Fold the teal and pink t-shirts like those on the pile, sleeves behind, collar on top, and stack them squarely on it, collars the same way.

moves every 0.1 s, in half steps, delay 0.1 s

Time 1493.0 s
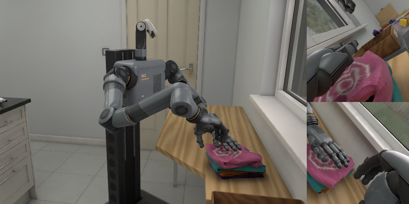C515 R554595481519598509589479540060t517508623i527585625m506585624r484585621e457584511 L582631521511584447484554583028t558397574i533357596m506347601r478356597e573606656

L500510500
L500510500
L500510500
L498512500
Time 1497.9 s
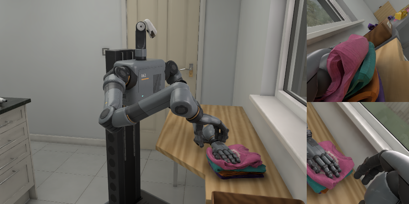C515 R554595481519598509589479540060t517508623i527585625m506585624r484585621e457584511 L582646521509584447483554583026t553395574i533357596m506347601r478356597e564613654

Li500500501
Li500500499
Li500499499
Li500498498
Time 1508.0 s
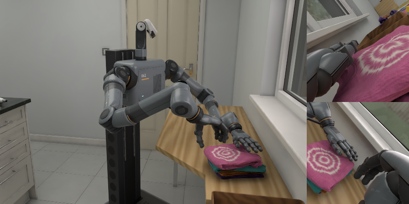C515 R554595481519598509589479540060t517508623i527585625m506585624r484585621e457584511 L606633526509588453483548586028t558397574i533358596m506347602r478356597e584594657

L498510500
L500510500
L500510500
L500512500
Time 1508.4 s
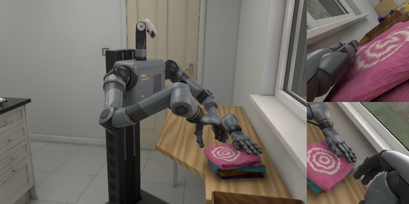C515 R554595481519598509589479540060t517508623i527585625m506585624r484585621e457584511 L605635526509588453483548586028t558397574i533358596m506347602r478356597e583595657

L500510500
L500510500
L500512500
L500512502
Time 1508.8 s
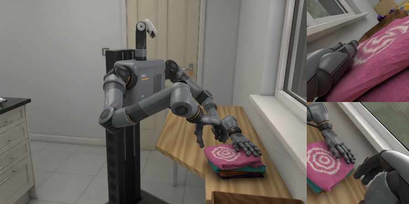C515 R554595481519598509589480540060t517508623i527585625m506585624r484585621e457584511 L605638526509588453483548586028t558397574i533358596m506347602r478356597e582597656

L500510502
L498510500
L498510498500498500500
L500512500
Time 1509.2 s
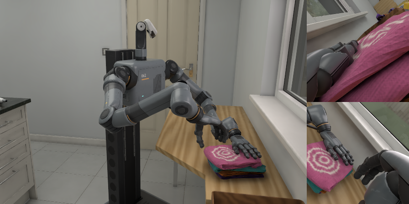C515 R554595481518598509589480540060t517508623i527585625m506585624r484585621e457584511 L605640526509588453483548586028t558397574i533358596m506347601r478356597e581598656

L500512500
L500512500
L500512500
L498512500
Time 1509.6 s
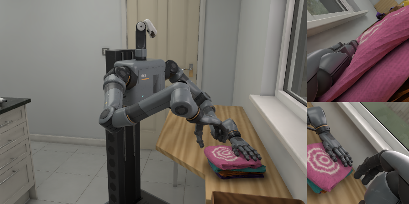C515 R554595481519598509589480540060t517508623i527585625m506585624r484585621e457584511 L605643526509588453483548586028t558397574i533358596m506347601r478356597e579600656

L498512500
L500512500i500499500
L500514500
L500514502
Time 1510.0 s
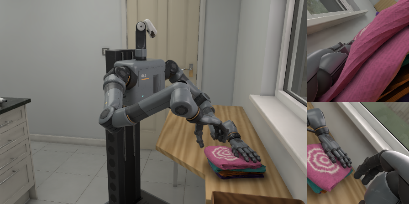C515 R554595481519598509589479540060t517508623i527585625m506585624r484585621e457584511 L605645526509587452483549586028t557397574i533357596m506347601r478356597e578601655

L500516502
L500518500t501500500i500501501
L500520500i500501502
L500522502
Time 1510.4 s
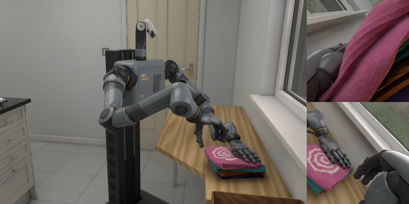C515 R554595481519598509589479540060t517508623i527585625m506585624r484585621e457584511 L605646526509587452483549585028t557396574i533356596m506347601r478356597e578602655

L502502498500500500500i500502502m500501501
L502500500502500500500i500502502
Lt501501501
hold
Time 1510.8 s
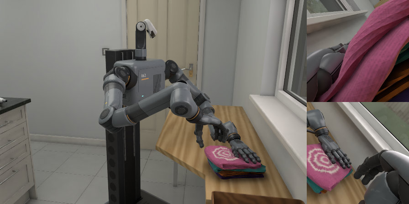C515 R554595481519598509589479540060t517508623i527585625m506585624r484585621e457584511 L605646526508587452482549586027t558396574i533357597m506347601r478356597e578601655

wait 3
Lt501500500
hold
hold
Lt502501499
Lt502500500m500501500
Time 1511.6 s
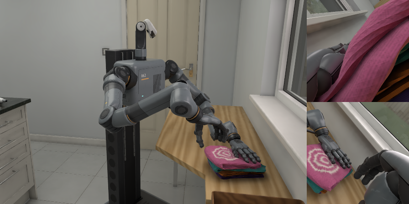C515 R554595481519598509589479540060t517508623i527585625m506585624r484585621e457584511 L605645526508587452482549586028t558397574i533357597m506347601r478356597e578601655

Lt501500500
hold
hold
L500496502502500498500m500501501
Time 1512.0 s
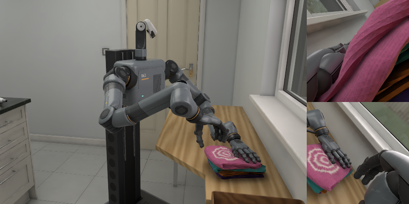C515 R554595481519598509589479540060t517508623i527585625m506585624r484585621e457584511 L605645526508587452482549586028t559397574i533357597m506348601r478356597e578601655

L500484502m500501502
L502472500502500498500
L500466500502500498500m500499500
L498462502502500498500i500500499
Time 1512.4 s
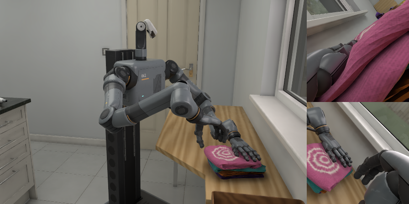C515 R554595481518598509589480540060t517508623i527585625m506585624r484585621e457584511 L605642526509588453483548586027t559397574i533358597m506348602r478356597e580600656

L501462504t499500500
L498462511i500499499
L495464519
L492466536502500500500
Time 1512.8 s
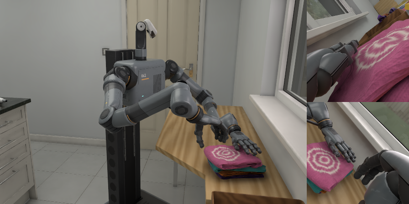C515 R554595481519598509589479540060t517508623i527585625m506585624r484585621e457584511 L605634527510588453483548586028t558397574i533358596m506347601r478356597e583596658

L490468550
L488478557502500502500
L488488557502500502500
L487494555
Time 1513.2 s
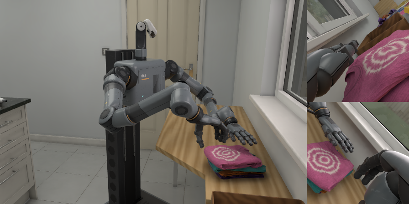C515 R554595481519598509589479540060t517508623i527585625m506585624r484585621e457584511 L602628537510588454483547587028t558397574i533357596m506347601r478356597e585593669

L487500555502500500500
L487500555
L488500557
L487502555
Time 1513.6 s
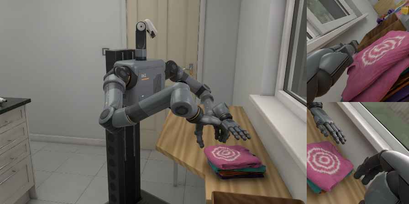C515 R554595481519598509589479540060t517508623i527585625m506585624r484585621e457584511 L599627549510589455483546587028t558397574i533357596m506347601r478356597e583591681

L489502553502500502500
L489502553
L488504551
L490506548
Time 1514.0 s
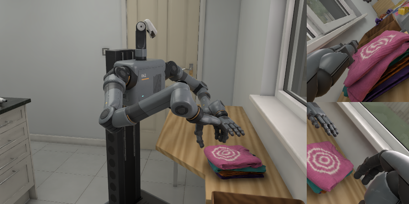C515 R554595481519598509589479540060t517508623i527585625m506585624r484585621e457584511 L596627561510589456483545588028t558397574i533357596m506347601r478356597e580588692

L489506544
L490504538
L492504536
L493504530
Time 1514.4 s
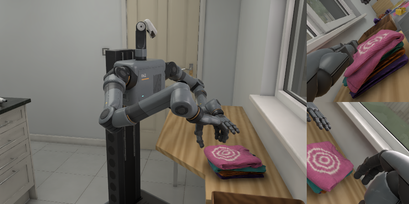C515 R554595481519598509589479540060t517508623i527585625m506585624r484585621e457584511 L594628571510589456483545588028t558397574i533357596m506347601r478356597e576586701

L494504525
L496504515
hold
hold
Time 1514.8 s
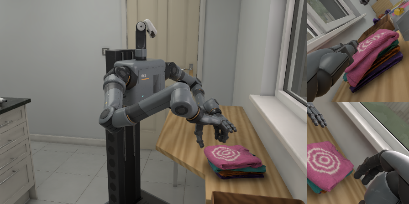C515 R554595481519598509589479540060t517508623i527585625m506585624r484585621e457584511 L592629576510589456483545588028t558397574i533357596m506347601r478356597e573584706

hold
hold
L502492500504500501500
L502486500509500503500
